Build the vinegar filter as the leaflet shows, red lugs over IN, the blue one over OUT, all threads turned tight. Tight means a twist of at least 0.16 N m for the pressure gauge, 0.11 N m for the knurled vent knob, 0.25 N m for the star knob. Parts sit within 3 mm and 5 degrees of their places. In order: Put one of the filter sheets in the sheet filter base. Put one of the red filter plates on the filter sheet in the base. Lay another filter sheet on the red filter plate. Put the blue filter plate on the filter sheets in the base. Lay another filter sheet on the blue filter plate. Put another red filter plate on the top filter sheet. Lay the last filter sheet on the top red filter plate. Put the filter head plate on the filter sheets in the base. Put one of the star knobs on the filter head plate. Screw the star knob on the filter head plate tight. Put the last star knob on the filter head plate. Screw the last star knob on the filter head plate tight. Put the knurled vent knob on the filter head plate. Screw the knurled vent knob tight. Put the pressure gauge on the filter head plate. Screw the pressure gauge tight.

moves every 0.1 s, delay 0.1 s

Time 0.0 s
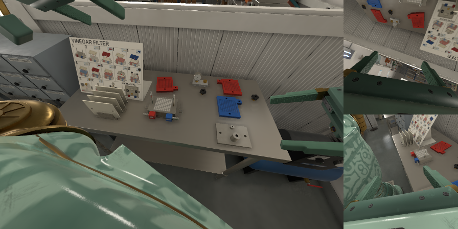C553 R557550285417548529532499595110e622561210 L462518335548557567413520545110e374518277 E534553

hold
E490500
E465499
E432498
E404497
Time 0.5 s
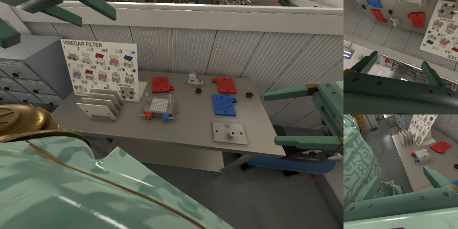C553 R553550289415548523525499597110e623561219 L454518332542557570410520538110e371518268 E530553

E392497
E401497
E429498
hold
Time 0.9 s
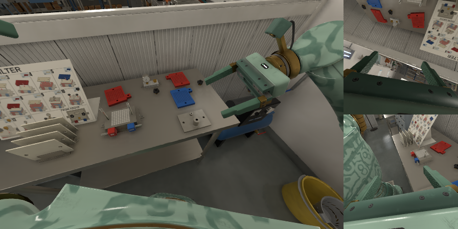C552 R524550306414548485483499598110e617561271 L417518304509557581402520497110e367519210 E505552

hold
hold
hold
hold
hold
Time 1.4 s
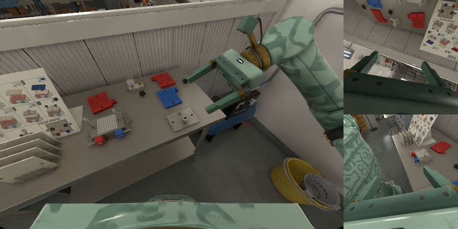C552 R517550307415548477474499596110e612561282 L410519296502557582403520488110e369519198 E500552

hold
B501500503
B503500511
R500500500 L500500500 B506499522
B509499533
B511499544
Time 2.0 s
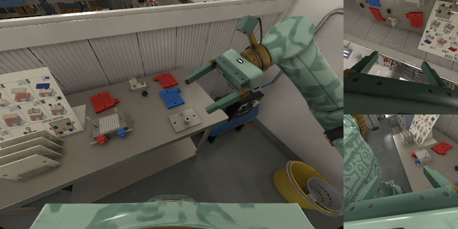C552 R517550307415548477474499596110e612561282 L410519296502557582403521488110e369519199 E500552

B514499553
B516499562
B518499569
B520499574
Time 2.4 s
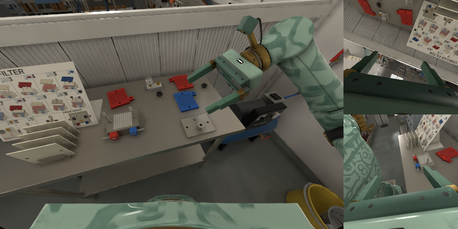C552 R517550307415548477474499596110e612561282 L410519296502557582403520488110e369519198 E500552

B520499576
B521500580
B521500580
B521499578
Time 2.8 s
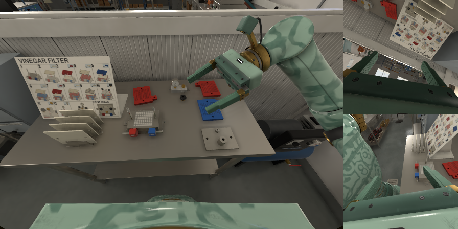C552 R517550307415548477474499596110e612561282 L410518296502557582403520488110e369519198 E500552

B520499575
B519499571
B517499564
B515499557
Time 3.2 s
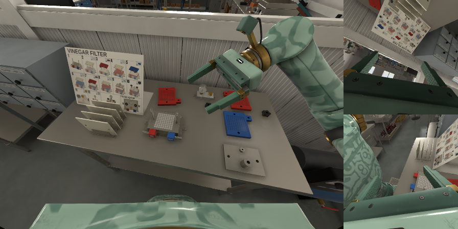C552 R517550307415548477474499596110e612561282 L410519296502557582403521488110e369519198 E500552

B512499547
B510499537
B507499527
B504500516
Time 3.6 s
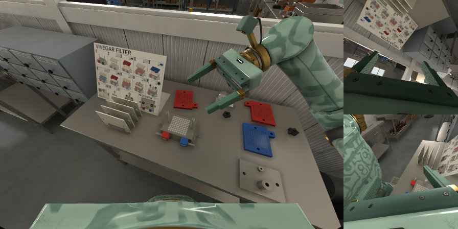C552 R517550307415548477474499596110e612561282 L410519296502557582403521488110e370519198 E500552

hold
hold
hold
hold
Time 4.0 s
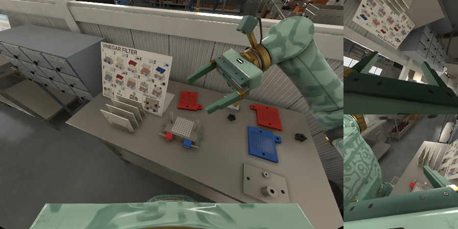C552 R517550307415548477474499596110e613561282 L410519296502557582403521488110e370519198 E500552

hold
hold
hold
R500500500498503497460 L501498502500504501460
R500501500495507493460 L501497506500509501460
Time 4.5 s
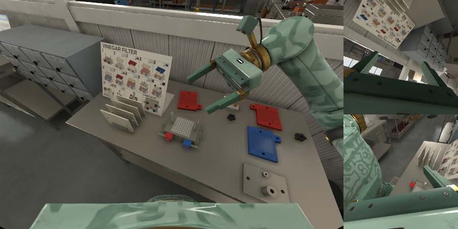C552 R517550307415548477474499596110e612561282 L410519296502557582403521488110e369519198 E500552

R501503501490513486460 L501497512501517502460
R501504501486519481486 L502499517502525504460
R502505501483527477500 L502503522502532505471
R502506501482532475500 L502508525502535505500
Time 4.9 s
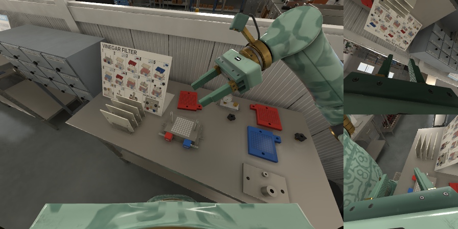C552 R517552308422561485493516598067e613555284 L411518301520557580402517512029e367523203 E500552

R503507502483535475500 L502515527502536505500
R503509502486537477500 L501522528502536506500
R503511501489539479500 L500529528502536506500
R504512501491540480500 L500535527502536506500
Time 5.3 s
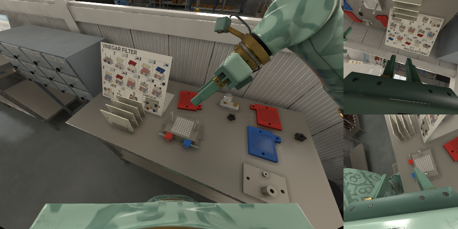C552 R518555308444583501549532581067e610544289 L412525312554558561421509561026e362528218 E500552

R504515501494542482500 L499542526502536506500
R504519501497543484500 L498546525502534506500
R504522501500544485500 L498550524502534506500
R504525500503543487500e470490516 L497553523502533506500
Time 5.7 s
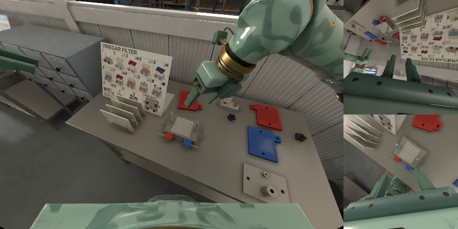C552 R520562309475595518593519532067e601534296 L412542323573562527463503593026e362534241 E500552

R504526500506539489500 L496555521502532505500
R504524500507534491500e473489511 L497555519502531505500
R503518499505525494500e480484506 L499553516502528505500
R503511499503515496500e488487503 L501549511502523505500
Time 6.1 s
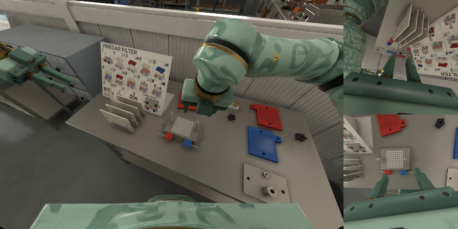C552 R521573309506595530597502475067e589530301 L411566332574566492510500599026e369543264 E500552

R502505499502507498500e494494502 L504542506502517505500
Re499499501 L507533502501512504500
L507521500
L506511498
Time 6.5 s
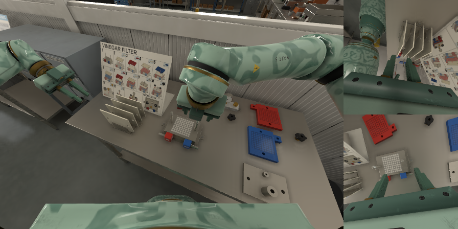C552 R522576309513594532592500461067e586526302 L413584335567570473537500593026e377546277 E500552

L503504497501500501500
L501500499
hold
hold
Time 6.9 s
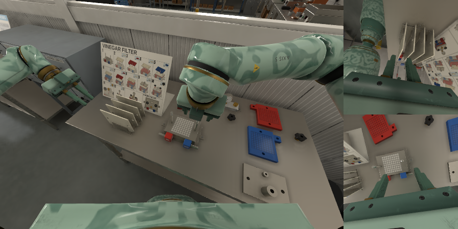C552 R522576309513594532592500462067e586527303 L414587335565571473538500592026e377547277 E500552

L503504499499500500500
L507510498
L512518497499501501500
L515523496498501501500
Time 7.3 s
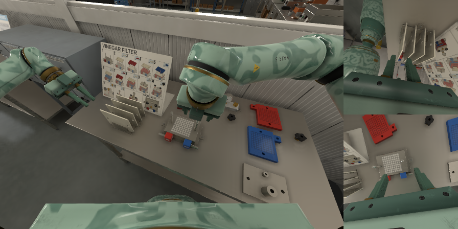C552 R522576309513594532592500462067e586527303 L416590335565570472538501592026e378549277 E500552

L517524494
L517521493
L516517494
L513514494
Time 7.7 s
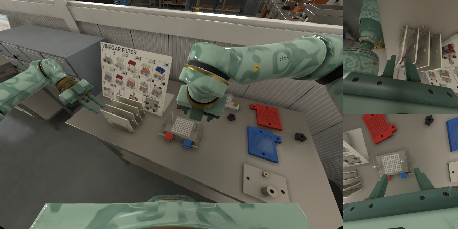C552 R522576309513594532592500462067e586527302 L423599332564570470539503592026e379554276 E500552

L509509496
L505505498
hold
hold
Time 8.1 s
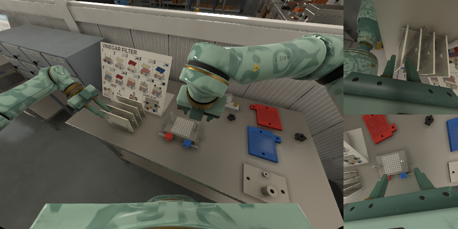C552 R522576309513594532592500462067e586527303 L427604331565570470539503592026e379557275 E500552

hold
L500500499500500500474
hold
hold
hold
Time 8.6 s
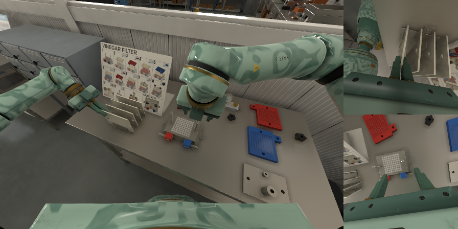C552 R522576309513594532592500462067e586527303 L427604330565570470539503592003e379557275 E500552

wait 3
L500499499
hold
hold
L500492499
L500484499
L500472499
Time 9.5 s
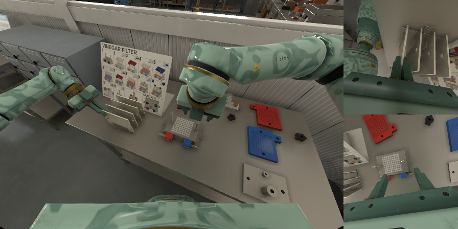C552 R522576309513594532592500462067e586527302 L427603330565570471539502592003e378556275 E500552

L501460498
L502451497
L506448496501501499500
L515457492504501496500
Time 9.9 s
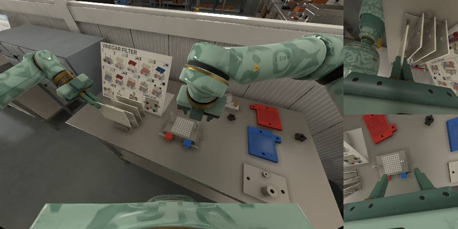C552 R522576309513594532592500462067e586527303 L427587330564571471539502592003e376550275 E500552

L525470486508502492500
R500500499 L537484479515503487500
L545495475521503483500
L550503476527502481500e485513464
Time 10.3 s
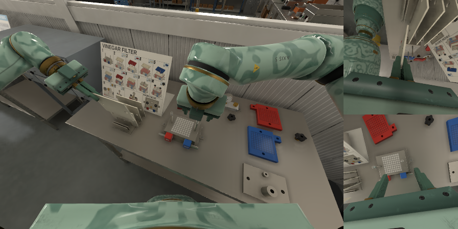C552 R522576309513594532592500462067e586527302 L437574325571567478541486590003e373549269 E500552

L552507479530501479500
L554509485533500480500
L556512491535499482500
L560514498536497484500
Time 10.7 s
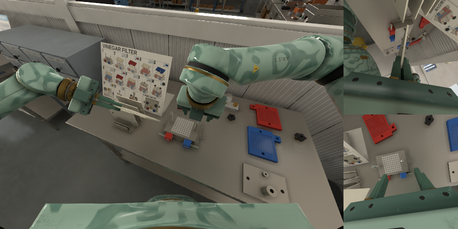C552 R522576309513594532592500462067e586527303 L459577316587549501533440573003e368556257 E500552

L561515503536494485500
L560517507535493488500
L556517510531492490500
L545517509524493493500
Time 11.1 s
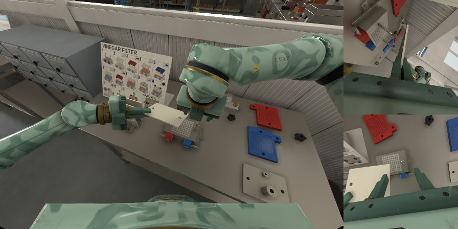C552 R522576309513594532592500462067e586527303 L485583317594522526512406533003e376574257 E500552

L532517506517494496500
L518514504510496498500
L507511502505498499500
L502506501
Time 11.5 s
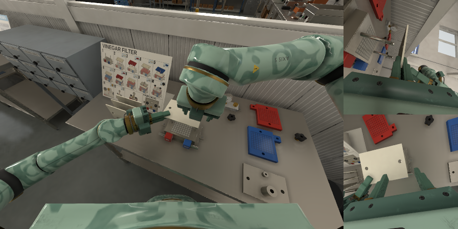C552 R522576309513594532592500462067e586527303 L499589319593506537503400508003e388588259 E500552

hold
hold
hold
L501501499
L501503498
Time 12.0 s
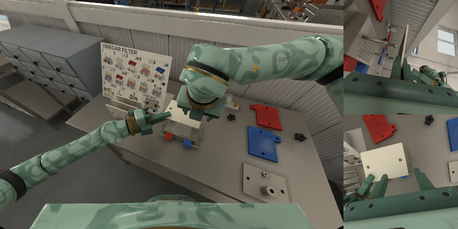C552 R522576309513594532592500462067e586527303 L500590320592505538503400506003e388588258 E500552

L502505498
L502505499
L502505499
L501505499
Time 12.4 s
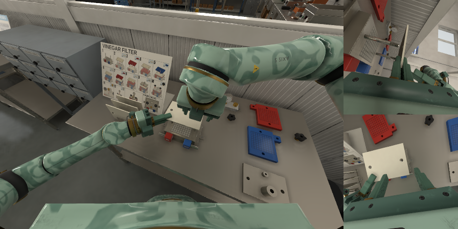C552 R522576309513594532592500462067e586527303 L501592319592505538503400506003e389589258 E500552

L500505499500501500500
L500505499
L500505499
L500505500
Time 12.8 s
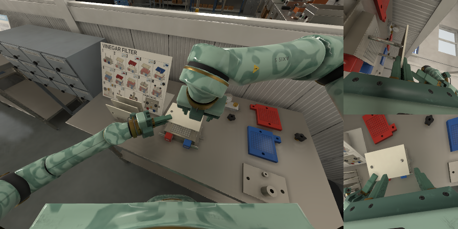C552 R522576309513594532592500462067e586527303 L501595319593505537503400506003e390591257 E500552

L500504500
L500503500
L500502499
hold
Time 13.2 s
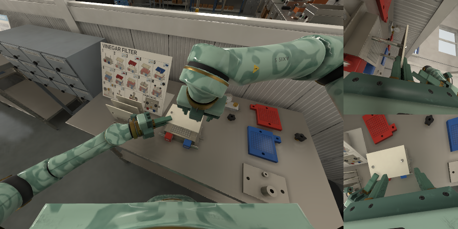C552 R522576309513594532592500462067e586527303 L501597319593505537503400506003e391592255 E500552

hold
hold
L500504500499500500500
L500510500497500501500
L500518500494500502500
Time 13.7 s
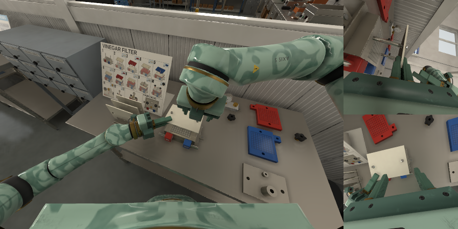C552 R522576309513594532592500462067e586527303 L501598319593505537503400507003e392593255 E500552

L500525501492500503500
L500525501493501503500
L500522501495501503500
L500515500497500502500
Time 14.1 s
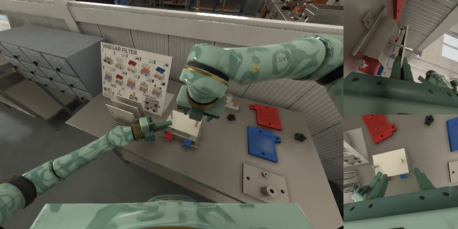C552 R522576309513594532592500462067e586527303 L501607319593512535506402516003e393594255 E500552

L500508500499500501510
L500503500500500501509
L500501500500500500500
hold
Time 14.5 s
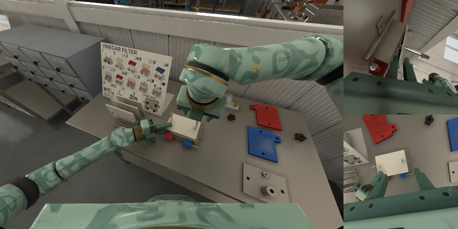C552 R522576309513594532592500462067e586527303 L501611319592515535508402519012e394595255 E500552

hold
hold
R501503505499495500494 L496498498
R503507512497488500500 L491497496500501500513
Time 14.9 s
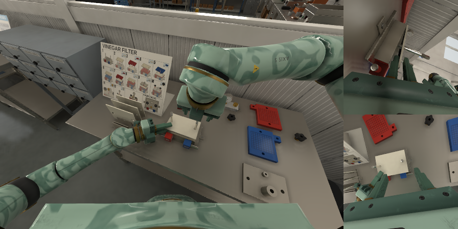C552 R522576309513594532592500462067e586527303 L501611319592514535508402519012e394595254 E500552

R506513522495478499500 L482496493
R508518532494469499500 L475494490498500501500
R509522539494462500500 L471484490495501501500
R511524543495458501500 L471475494492502502500
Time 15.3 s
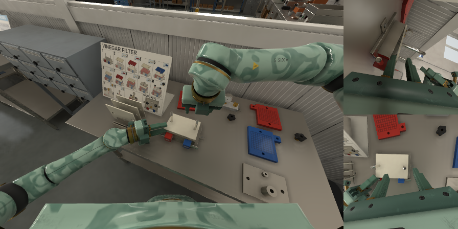C552 R524582319505596528600497492061e593531300 L494610317593515535509402520025e388592250 E500552

R512525544496456502500 L472465500488503503500
R511524543498457503500 L471458506483504504500
R510523541500460504500 L467457512480505505500
R510522539501461504500 L461460516478504506500
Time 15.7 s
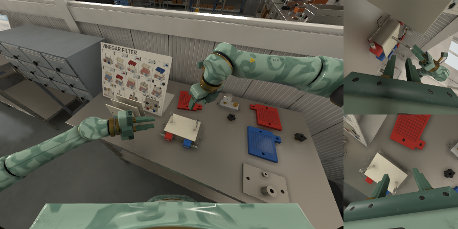C552 R529592337488598519585501552061e601537296 L481596317593525527514408536025e376576253 E500552

R510520537503463504500 L455466520478503507500
R509519536504465505500 L449471522478503508500
R507517531504470506500 L447479523479503508500
R506514526504475505500 L445485524479502508500
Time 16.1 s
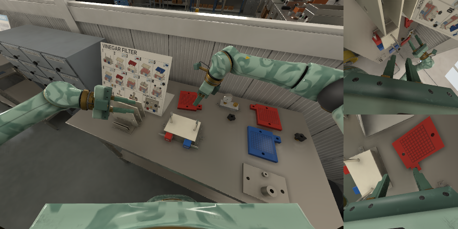C552 R534601353474596510545503589061e599542297 L462582325590542512526426563025e371561259 E500552

R504509518504482503500 L444492524478500510500
R502505510503490502500 L445499524478500511500
R501502505 L446505523479500512500
R501500502500499500500 L451510521479499514500
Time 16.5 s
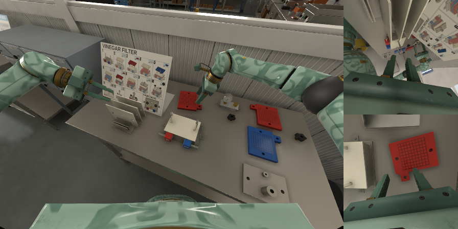C552 R536606361467594506519500598061e595546299 L438579336583556495536454581025e373554268 E500552

L461517516480498515500
L471522512481498514500
L484524506485498512500
L495522501490498509500
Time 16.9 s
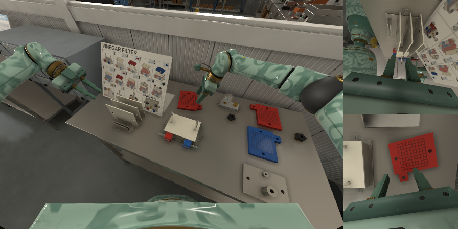C552 R536606362467594506518500598061e594546299 L421586343571567478540488591025e382548282 E500552

L502516498495499506500
L504510498
L504505498
hold
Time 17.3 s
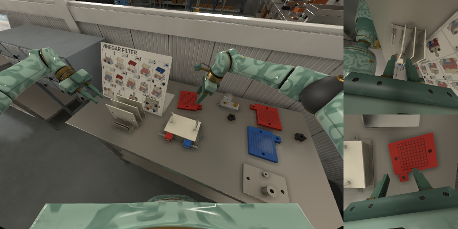C552 R536606362467594506518500598061e594546299 L420593343565571473539500592025e385549285 E500552

hold
hold
R503506499
R506514498
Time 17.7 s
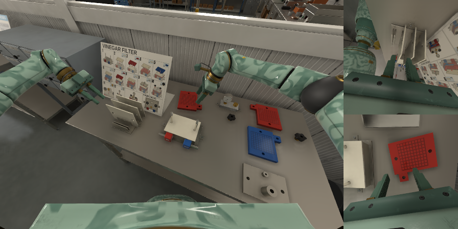C552 R536606362467594506518500598061e594546299 L421594343565571473539500592025e385549285 E500552

R510524498 L500499500
R513531498
R510531498
R506526499
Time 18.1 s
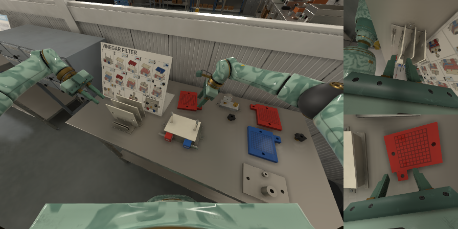C552 R540616361467594506518500598061e595551298 L421593343565571473539500592025e385549285 E500552

R502518499
R501510499
R500506499500501500460
R500506499500500500460
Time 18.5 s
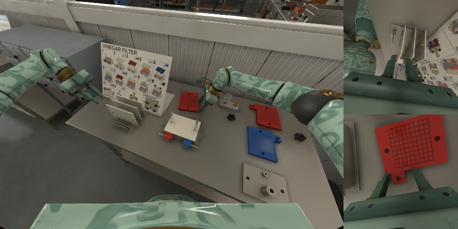C552 R541623362466594507518500598060e595555297 L421593343565571473539500592025e385549285 E500552

R500506499500500500460
R501505500500500499468
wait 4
R501502500499501499500
R501497500
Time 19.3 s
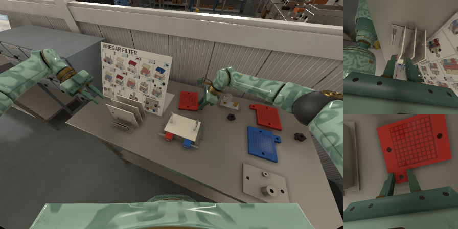C552 R541623361466594507518500598032e595555297 L421593343565571473539500592025e385549285 E500552

R500486500498503499500
R499471499497504499500
R498456497496507498500
R496447494495510498500
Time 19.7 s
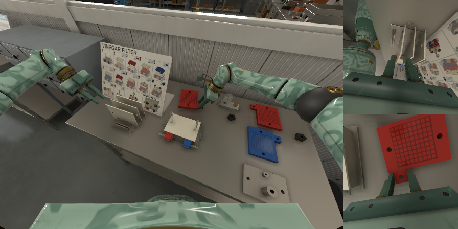C552 R541617361467594505521502598032e595551297 L421593343565571473539500592025e385549285 E500552

R493443491494512497500
R490440488493515496500
R486442483493517495500
R482442479493519494500
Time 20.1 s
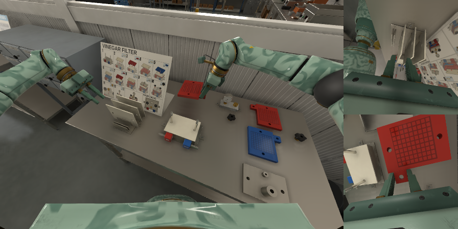C552 R538594358473596502539509592032e596538298 L421593343565571473539500592025e385549285 E500552

R478447474494520493500
R474453470495522493500
R470460465497525492500
R467469462499526492500
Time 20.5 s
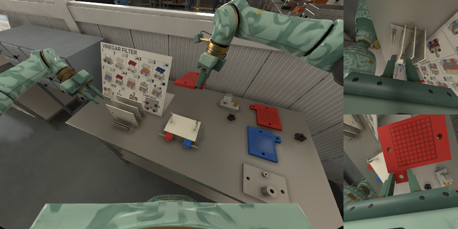C552 R529572347483598500566512574032e593524299 L421594343565571473539500592025e385549285 E500552

R464479460502528492500
R463488458504530493500
R464499459506530494500
R466509462508531495500
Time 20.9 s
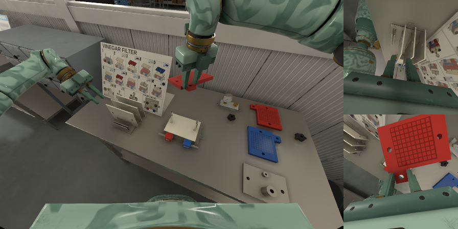C552 R514563331496600506592501540032e583515301 L421594343565571473539500592025e385549285 E500552

R470521467510531497500e467512510
R474531471512531499500e467519510
R480539478512530501500
R486542484512526502500
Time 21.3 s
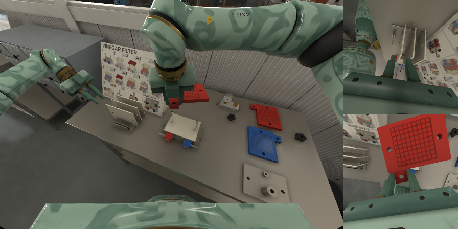C552 R501571316508598519600493494032e569518305 L421593343565571473539500592025e385549285 E500552

R492539489510520502500
R496532494507513502500
R498521498504507501500
R500511499
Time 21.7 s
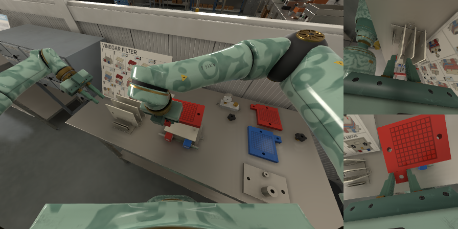C552 R497588312513595530593499463032e560528307 L421593343565571473539500592025e385549285 E500552

R501503499
hold
R500499499
hold
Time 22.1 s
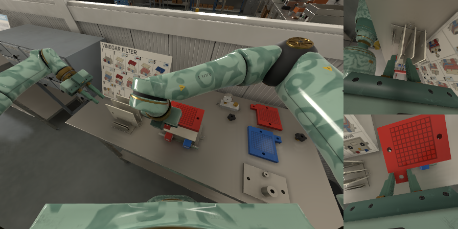C552 R497591311514594531592500461032e560530307 L421593343565571473539500592025e385549285 E500552

R500499500501500499500
R502499501502501499500
R503500502504501500500
R503501502
